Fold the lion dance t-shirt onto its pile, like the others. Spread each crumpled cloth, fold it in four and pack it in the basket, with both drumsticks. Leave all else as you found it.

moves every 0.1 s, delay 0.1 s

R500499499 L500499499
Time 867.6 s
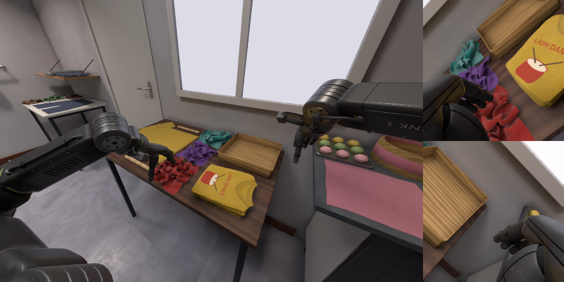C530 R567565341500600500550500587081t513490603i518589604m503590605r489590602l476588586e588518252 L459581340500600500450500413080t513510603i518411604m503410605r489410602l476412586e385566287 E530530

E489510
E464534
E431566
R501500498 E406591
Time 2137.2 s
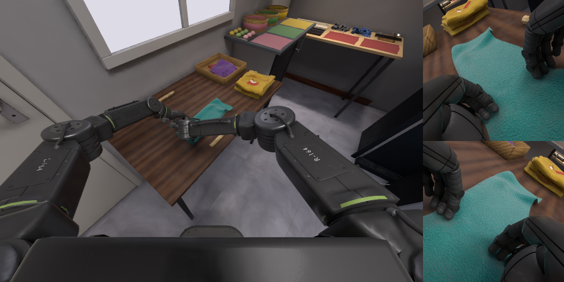C554 R481642360485598513552497585048t512509604i518569605m503570606r489570602l477571591e540572308 L464642374520597485430504429048t513491605i518430605m503431605r489430602l477428591e413575300 E500554

Rt500506500i500494500m500494500r500494500l500493500 Lt500494500i500506500m500506500r500506500l500507500
Rt500511500i500489500m500488500r500489500l500488500 Lt500490499i500511500m500511500r500511500l500512500
R501502500501500499500t500507499i500497500m500498499r500494500l500495500 Li500511500m500511500l500506500
Rt501518497i500492499m500495499r500495500l500497500 Lt500491500i500505500m500506500l500505500
Rt502528492i499487497m500493498r500496500l500497500 Lt500496500i500503500m500504500
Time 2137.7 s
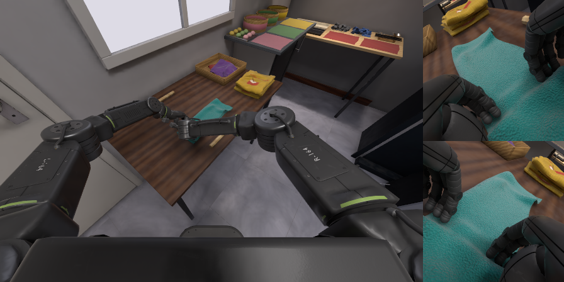C554 R481642360485598513552497585034t513516604i518562605m503563605r489562603l477562592e540572308 L464642374520597485430504429033t513485605i518439605m503439605r489440602l477438591e413575300 E500554

R501501499500500500500t502527491i499485496m500492498 Lt499496500r500501500
R500501499t502519493i500488497m500491499r500495500l500495500 Lt500494498i500504499m500503499r500505500l500506500
R500501499t501509497i500491498r500495500l500495500 Lt501484496i500509498m500505499r500506500l500507500
Rt500505499i500493499r500495500l500495500 Lt501478493i500512497m500507498r500506500
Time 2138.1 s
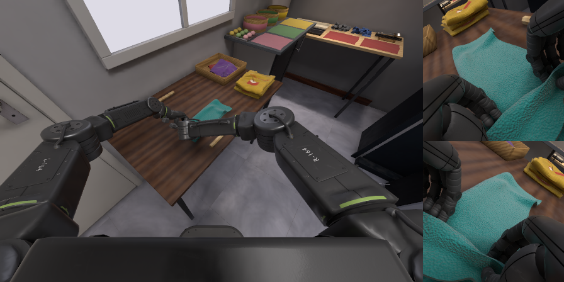C554 R481643360486598513552496585007t514536600i517554603m504557603r489557602l477559592e540572307 L464642373521597485430504429026t513480604i518442605m503442605r489443602l477441592e413575300 E500554

Rt499501500i500494499r500496500l500496500 Lt501485496i500509498m500505499
R500502499t499499501i500496499m500497500r500496500l500496500 Lt500495499i500505499r500503500l500503500
Rt499497502i500497500m500498501 L500502498t499499500i499503499m500503500r500503500
Rt499495502i500498500m500499501 Lt499502501i500502500m500502501l500503500
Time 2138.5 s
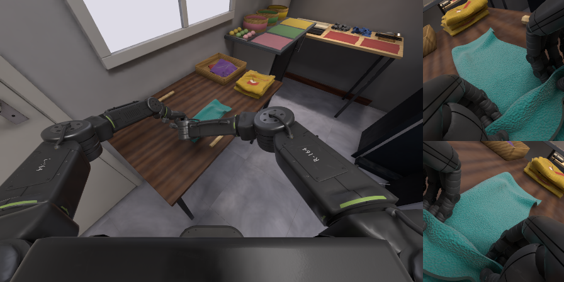C554 R481643360486598513552496585007t514534601i517554604m503555604r489553603l477554592e540572307 L464643373521597485430504429009t514469602i518448604m504445604r489448602l477446592e413575300 E500554

Rt499495502i500499501r500498499l500499500 Lt499503501i500501500r500502500
R500502499l500499500 L500503498t499504501
Rt499496501 Lr500501500l500501500
Rr500499500l500499500 Lt499503501
Rl500499500 Lt499503501i500500501
R500502499t499497501r500499500 Lt499503501
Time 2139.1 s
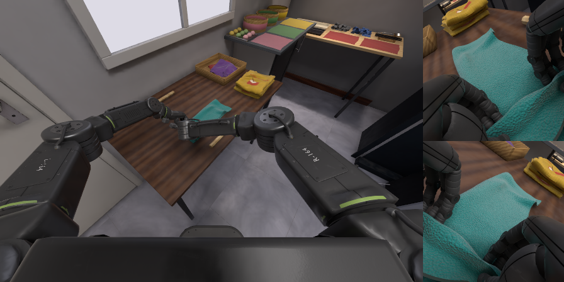C554 R481643360486598513552496585012t514529603i517553605m504554604r489549602l477550592e540572307 L464643373521597485430504429013t513473603i518449605m504446605r489452602l477450592e413575300 E500554

Lt499503501
Rt499497501 Lr500501500l500501500
Rt499497501
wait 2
R500501499t500502500i500498499m500498500 Lt500497499i500502499m500503500
Rt500508497i500494498m500496499r500499500e500505499 L500502498t500490497i500506498m500505499
Rt501515494i500491497m500495499 Lt501483495i499509497m500506499
Rt501516494i500491497m500495499l500499500 Lt501483494i499509497m500506499
Li499509497r500501500l500501500
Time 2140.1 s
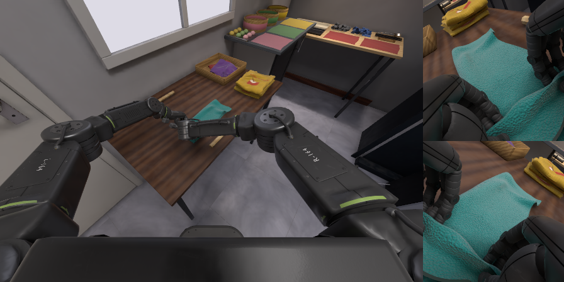C554 R481642360486598513552496585007t514532603i518551605m504552604r489548602l477550592e540572307 L464643373521597485430504429009t513471603i518451605m504447604r489453602l477451592e413575300 E500554

Ri499491497m500495499r500499500 Lt501485494m500507498r500502500l500502500
Rt501514494l500499500 Li500510497
Ri499490497r500498500 Lt502484494r500502500
Lm500507498l500501500
Rm500495499l500499500 Li500510496
Rt501515494 Lt501483493m500507498r500501500l500502500
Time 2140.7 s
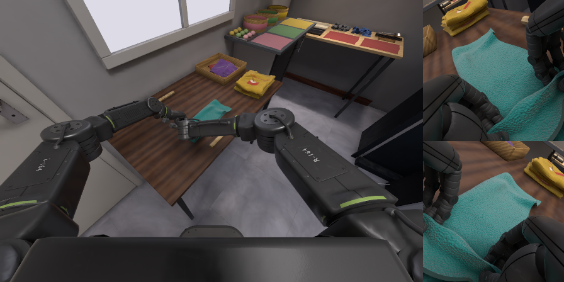C554 R481642360486598513552496585006t513533603i517550605m503551605r489547602l477548592e540573307 L464642373521597485430504429006t514469603i518452605m503450605r489455602l477454592e413575300 E500554

Rm500494499 Li499511496
Ri500489496m500494498r500499500l500499500
hold
R501500499t501516493r500499500 L499501499m501507498r500501500
R501495499 L499497499
R502489500e505499501 L499491500
R503482501499500501500e508497502 L500483501t502482493
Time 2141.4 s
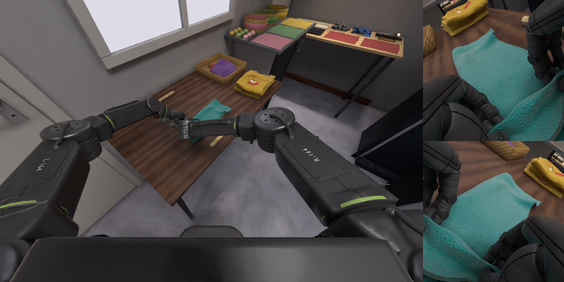C554 R481642360486598513552496585005t514533603i518550605m503551605r489546602l477547592e540572307 L464642373521597485430504429005t513469603i517452605m504451605r489457602l477455592e413575300 E500554

R504476502e509492503 L501476502i500511496m500506498l499501500
R506472503e508483505 L503471503r500501500
R506470504500500500500e505475506 L504469505i499512496l500501500
R507470505e504470506 L506469506t501482493m500506498
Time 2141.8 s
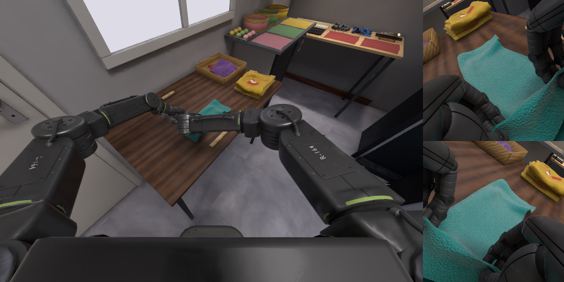C554 R482635361485598512552497585005t514533603i518550605m503551605r489546602l477547592e543570308 L464636374520597485430504429004t514468603i518452605m504452605r489457602l477456592e411571300 E500554

R507471507501500499500e502468505 L507470507l500501500
R508474507e502471504 L507474507501500499500i500513495m500507498r500501500
R507479506501500499500e502476502 L507478507t502482492l500501500
R506485504 L505485504t502481492m501507497r500502500l500501500
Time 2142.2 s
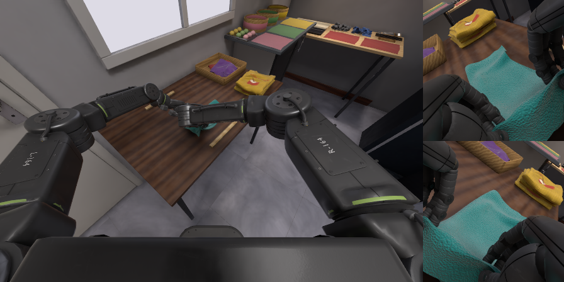C554 R484627363486598513552496585005t514533603i518550605m503551605r489546602l477547592e544561309 L466627376521597485430504429003t514468604i518452606m503453606r489458602l477457592e411567301 E500554

Li498513495l500501500
Rm501494498
L501498499
Li498514495m500507497
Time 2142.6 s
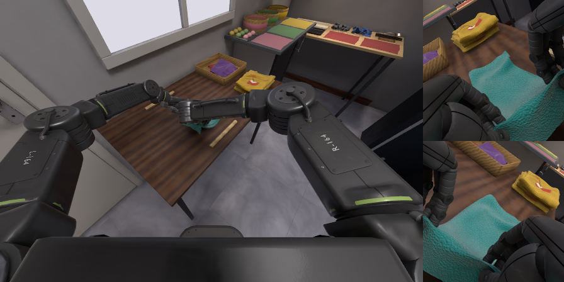C554 R485625364487598514552495585005t514533603i518550605m503550605r489546602l477547592e545557310 L467625377521597486430505429002t514468604i518452606m504453605r489460602l477458592e412566302 E500554

Rr500499500
R501498499 L501498499l500501500
R503494501501499500500e498492501 L502493501501499500500t501480492r500501500
R505487504501499499500e498483501 L504487503501499499500i500514494
R507481506502497499500e502481501 L506481506502498499500
R508475508502497498500e506481500 L508475507502498498500i499515494l500501500
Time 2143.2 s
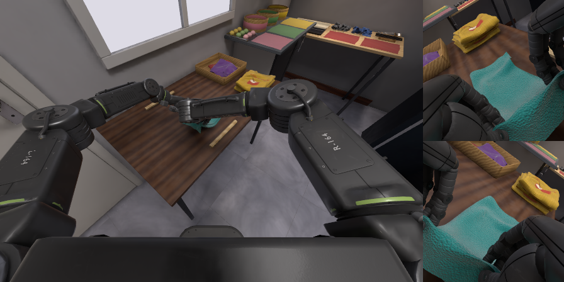C554 R485623364487598514551495586005t514533603i518550605m504550605r489545602l477547592e545555310 L467623378522597486430505429002t514468604i517452606m503453606r489461602l477459592e412565302 E500554

R509473509503495498500e509481500 L509472507503497498500
R510470509503494498500 L509469505503496498500
R510468509504492498500 L507467503504494498500m501508497
R510466509504491498500 L506466501504492498500
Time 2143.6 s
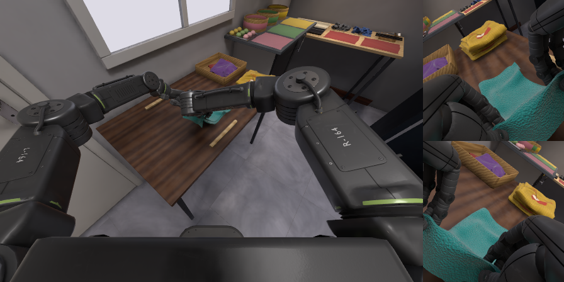C554 R487616367488598516548491588005t514533603i518550605m504550605r489545602l477547592e547549310 L469616380524596489432508427002t513468604i517452606m503453606r489461602l477460592e412561302 E500554

R511466508504489497500 L505465499505490498500
R511465508505487497500 L505465497505487497500t502480491r500501500
R511466506505485497500 L505466496505485497500e488470493
R511467505505484498500 L505467495505484497500
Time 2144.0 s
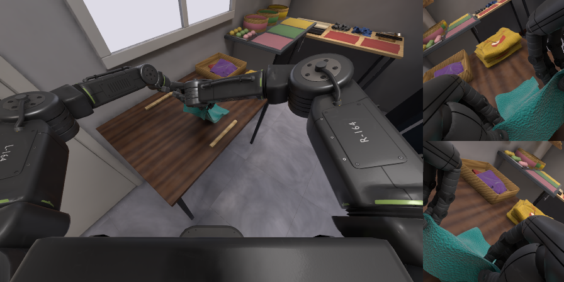C554 R490606370489598519538486592005t515533603i518551605m504550605r489545602l477547592e552543310 L471606381526596496440513421002t513468604i517452606m503453606r489461602l477460592e408555301 E500554

R510470504505484498500 L506469494505484498500
R510473504505485499500 L506473493505485498500
R509475503505485499500 L506475492505485498500
R508478503505486499500l500499500 L505478491504486498500e500468494
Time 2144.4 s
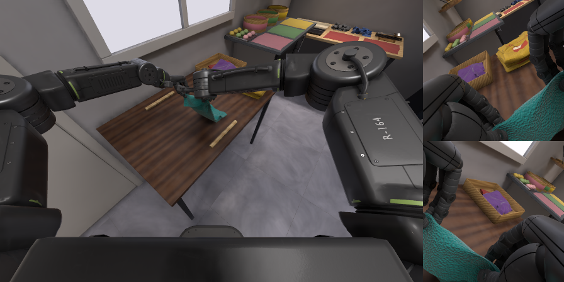C554 R493597372488597522522481596004t516533603i518551605m504550605r489545602l477547592e559538309 L472597380529596506454519413002t513467604i517452606m503453607r489462602l477460592e405545298 E500554

R508480502504486499500 L504480490504486499500e501471494
R507482501504487499500 L504482490504487499500e501476494
R506485501504488500500 L504485490503488499500
R505487500503489500500 L504487491503489499500
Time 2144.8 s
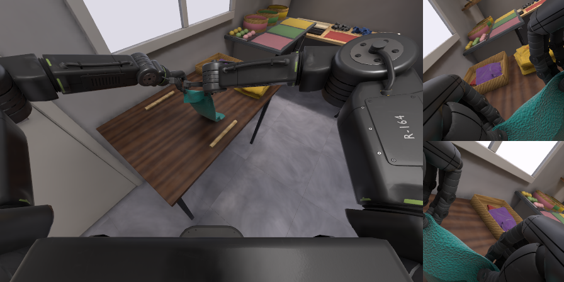C554 R495590374486596525507476597004t516533603i518551605m504549605r489545602l477546592e566535307 L473590378529595514467524408002t512467604i517452606m503453607r489462602l477460592e404535296 E500554

R504490500503490500500 L503489492503490499500
R504492500502491500500t499515494 L502491493502491500500
L502494494502494500500
Ri499488496
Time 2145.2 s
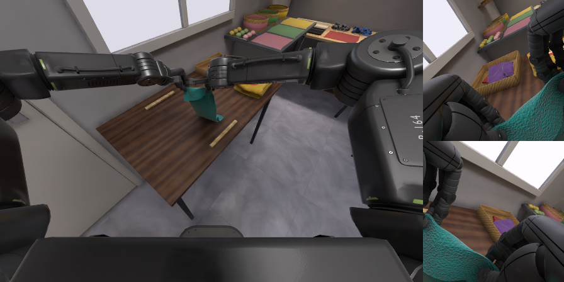C554 R496587374483595526497473596004t517534603i518551605m504549605r489545602l477546592e570533306 L474587376527594520478527406002t512467604i517453606m503453607r489462602l477460592e403533295 E500554

R501498499
Rt498515493
Rm500495498
Rt498516493
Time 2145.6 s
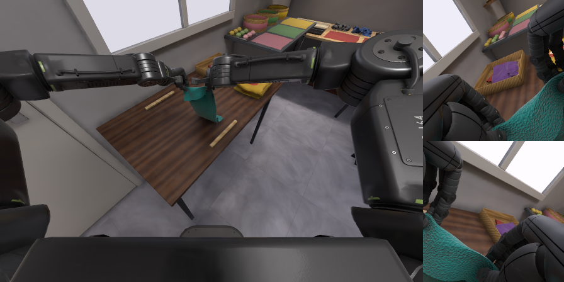C554 R496586374483595526494473596004t517534603i517551605m503549605r489545602l477546592e571533305 L474586375527594522480527406002t512467604i517453606m503453607r489462602l477460592e403534295 E500554

L500499499
R501497499 L500497499
R501491499r500499500e499494501 L500491499e502491501
R501484499e499486501 L500484499e502483501
R501475498e499477501 L501475499e502475501
R501468498e499472500 L501468498e502470501
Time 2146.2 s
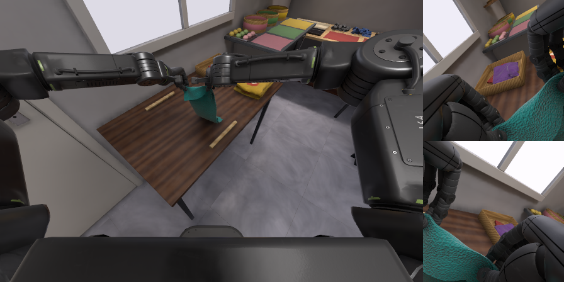C554 R496586374482595526494473596004t517534603i517551605m503549605r489544602l477546592e571534305 L474586376527594522480527406002t512467604i517453606m503453607r489462602l477460592e403534295 E500554

R501465498e499469500 L501464498e502468500
R500465499e499470500 L500465498e501469500
R500467499e499471500 L500468499e501470501
R500469499e499471501 L500469499e501471501
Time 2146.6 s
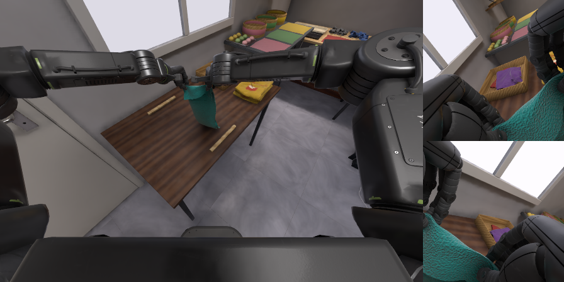C554 R496584374482595526494473596004t517534603i517551605m503549605r489544602l477546592e571534305 L474584375527594522480527406002t512467604i517453606m503453607r489462602l477460592e403533295 E500554

R501468499e499470501 L501468499e502470501
R501470499e499471501 L501469499e502470501
R501470498e499471500 L501469498e502471501
R501472498e499474501 L501472498e502473501
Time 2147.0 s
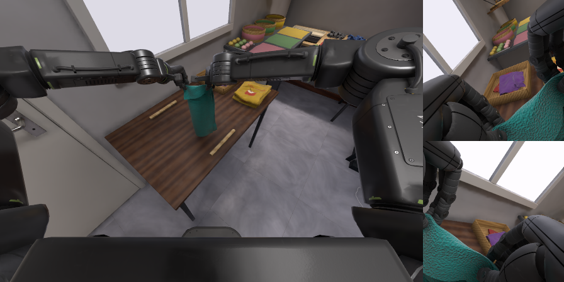C554 R496584374482595526494473596004t517534603i517551605m503549605r489544602l477546592e571534305 L474584376527594522480527406002t512467604i517453606m503453607r489462602l477460592e403533294 E500554

R501472498e499474501 L500473499e501474501
R501471499e499474501 L500472499e501473502
R501469499e499471501 L500470499e501471501
R501469499e499471501 L501469498e501470501
